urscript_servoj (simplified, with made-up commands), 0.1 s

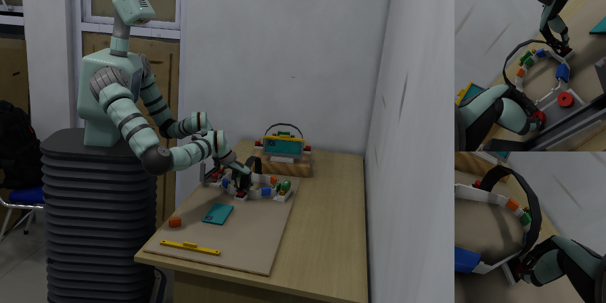R joints 42 43 -49 106 47 -88 87, 513 -157 51, 1 1 -100, 100 1 1, 11, tips 13 27 104, 18 51 106, 4 51 104. L joints 31 15 -43 112 36 -110 81, 438 26 62, 0 0 -100, -99 16 0, 11, tips 13 -28 104, 18 -51 105, 4 -51 104. Torso joints 238. Base. Camera 429 -1715 685, 2 95 -30, 100 0 6
right: servoj([0.7344, 0.7494, -0.8531, 1.8538, 0.8247, -1.5365, 1.5252])
right: rq_move(219)
right: set_thumb([0.013, 0.027, 0.104])
right: set_index([0.018, 0.051, 0.106])
right: set_middle([0.004, 0.051, 0.104])
left: servoj([0.5387, 0.2599, -0.7447, 1.9575, 0.6329, -1.9156, 1.4073])
left: rq_move(221)
left: set_thumb([0.013, -0.028, 0.104])
left: set_index([0.018, -0.051, 0.105])
left: set_middle([0.004, -0.051, 0.104])
set_torso([0.238])
set_base([0.000, 0.000, 0.0000])

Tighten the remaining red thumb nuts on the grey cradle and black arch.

right: servoj([0.7152, 0.6206, -0.8086, 1.7967, 0.8043, -1.8118, 1.8236])
right: rq_move(217)
right: set_thumb([0.013, 0.027, 0.105])
right: set_index([0.018, 0.052, 0.105])
right: set_middle([0.004, 0.051, 0.105])
left: servoj([0.5975, 0.4006, -0.7908, 1.9465, 0.7547, -1.6554, 1.1327])
left: rq_move(218)
left: set_thumb([0.013, -0.027, 0.104])
left: set_index([0.018, -0.052, 0.105])
left: set_middle([0.004, -0.052, 0.105])
set_base([0.000, 0.000, 0.0001])
